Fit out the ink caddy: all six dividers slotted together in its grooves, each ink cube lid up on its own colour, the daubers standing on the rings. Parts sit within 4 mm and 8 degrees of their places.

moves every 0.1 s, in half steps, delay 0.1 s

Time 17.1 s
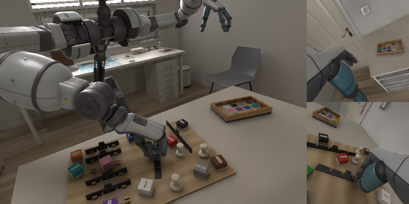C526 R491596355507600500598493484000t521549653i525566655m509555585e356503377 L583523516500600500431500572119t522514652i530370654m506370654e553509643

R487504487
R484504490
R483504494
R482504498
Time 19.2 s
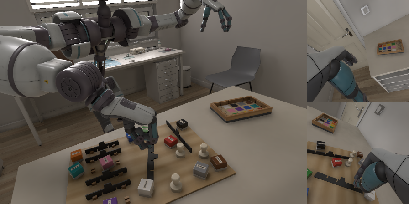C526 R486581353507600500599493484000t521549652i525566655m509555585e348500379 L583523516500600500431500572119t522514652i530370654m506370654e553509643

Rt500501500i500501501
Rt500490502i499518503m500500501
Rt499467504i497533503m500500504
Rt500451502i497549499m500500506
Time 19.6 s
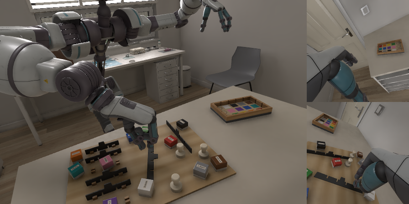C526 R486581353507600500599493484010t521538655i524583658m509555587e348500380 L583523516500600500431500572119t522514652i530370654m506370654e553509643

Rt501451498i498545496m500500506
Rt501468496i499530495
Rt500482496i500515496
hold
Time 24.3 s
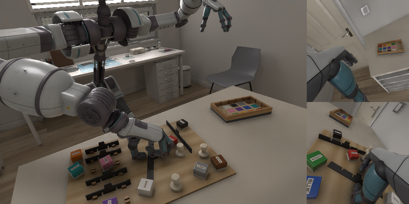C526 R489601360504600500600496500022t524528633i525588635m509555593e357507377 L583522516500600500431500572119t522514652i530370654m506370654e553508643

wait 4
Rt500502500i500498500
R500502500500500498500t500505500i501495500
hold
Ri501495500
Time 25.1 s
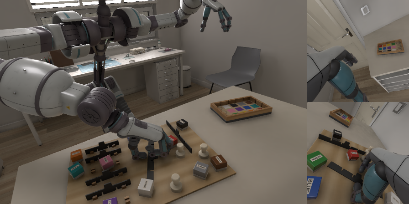C526 R489601360505600500600495500017t524532633i526584635m509555593e356507377 L583523516500600500431500572119t522514652i530370654m506370654e553508643

Rt500502500i500495500
Ri500495500
Rt500499499i500498499m500500499
Rt501501498i501497498m500499496
hold
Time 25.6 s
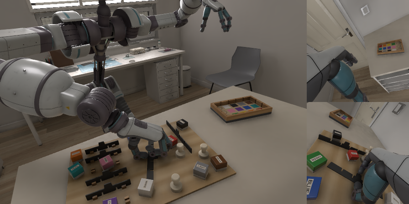C526 R490601360505600500600495500015t524532634i526581636m509555593e356507377 L583523516500600500431500572119t522514652i530370654m506370654e553508643

Rt500504499i500496499m500500496
Ri500496499m500500496
Rm500500496
Rm500500496
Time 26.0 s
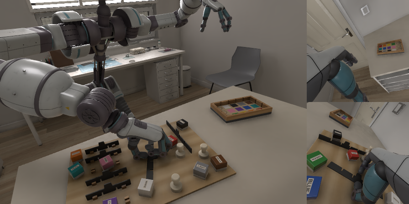C526 R489601360505600500600495500014t524533633i526581636m509554587e356507377 L583522516500600500431500572119t522514652i530370654m506370654e553508643

hold
R500496500i501495498m500500497
R500490498
R502482498m500501497
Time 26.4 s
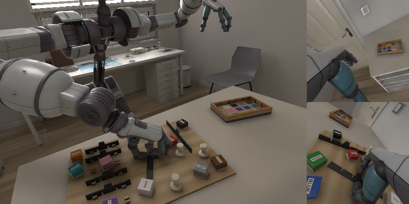C526 R489601360505600500600495500014t524533633i526581636m509554583e356507377 L583523516500600500431500572119t522514652i530370654m506370654e553508643

R502476500
R500460500
R500440500
R509426506500494500500e493476503
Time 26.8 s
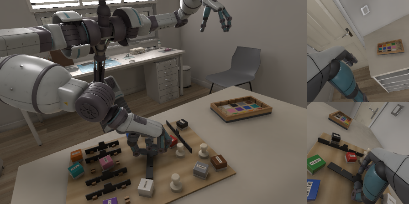C526 R489596360505600500600495500015t524533634i526581635m509555581e355506377 L583523516500600500431500572119t522514652i530370654m506370654e553508643

R524426522500486502500e513470499
R543442536500476502500
R559468548500468502500
R565498558502462502500
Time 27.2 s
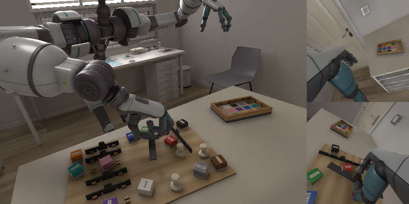C526 R494581363505600499599495509015t524533634i526581635m509555580e356501377 L582522516500600500431500572119t522514652i530370654m506370654e553507643

R571502559502460502500e583508486
R569502559500460502500
R568500560500460502500
R568502562500460500500e583520494
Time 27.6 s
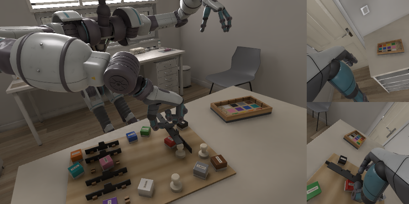C526 R509581377503600501592497539015t524533634i526581635m509555580e376504374 L583523516500600500431500572119t522514652i530370654m506370654e553507643

R568500560502460500500e591512498
R568500560502460500500
R570498561500460500500
R568504560500460502500e598520510
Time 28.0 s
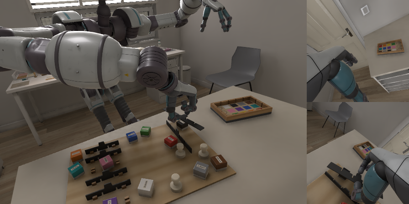C526 R522581389503600502577496563015t524533634i526581635m509555580e395508374 L583522516500600500431500572119t522514652i530370654m506370654e553508643

R568500560500462502500e601514515
R568500560500462500500e602512519
R568500560500460500500e601514525
R568500560500460500500e608516530
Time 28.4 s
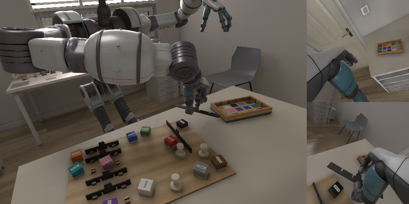C526 R536581402502600503557496582015t524533634i526581635m509555580e415511378 L583523516500600500431500572119t522514652i530370654m506370654e553508643

R568500560500460502500e611514537
R568502560500460500500e609514543
R568500560500460500500e610512549
R568500560500462500500e608510557
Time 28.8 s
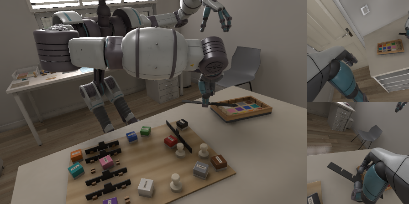C526 R550581414501600504531496595015t524533634i526581635m509555580e438513386 L583523516500600500431500572119t522514652i530370654m506370654e553508643

R568502562500460502500e610512568
R570500561500460500500e610508576
R568502562500460500500e613508583
R567502558500462500500e607506592
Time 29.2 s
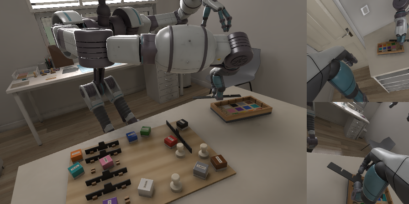C526 R564581427500600506503494600015t524533634i526581635m509555580e460516401 L583523516500600500431500572119t522514652i530370654m506370654e553508643

R561502555498464500500
R546508541498474500500
R527522527498484500500
R510524508
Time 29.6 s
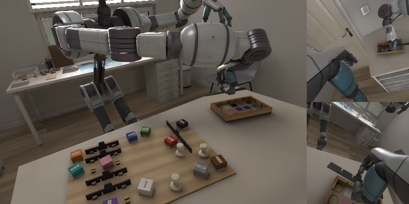C526 R574582436499600506483494598015t524533634i526581635m509555580e474518414 L583523516500600500431500572119t522514652i530370654m506370654e553508643

hold
R500502498498500500500
hold
hold
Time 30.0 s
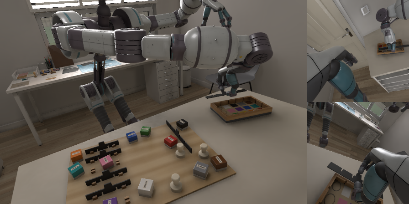C526 R575585437499600506480494598015t524533634i526581635m509555580e477519418 L583522516500600500431500572119t522514652i530370654m506370654e553508643

hold
hold
R498508500502498502500
R498516502503498503500
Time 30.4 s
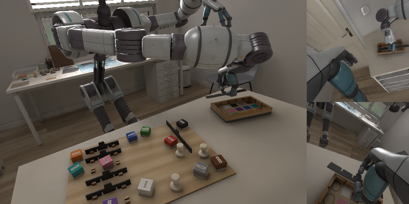C526 R575585437499600505480495598015t524533634i526581635m509555580e477519418 L583523516500600500431500572119t522514652i530370654m506370654e553508643

R500526502503498503500
R502528500503500503500
R502528502
R500520502
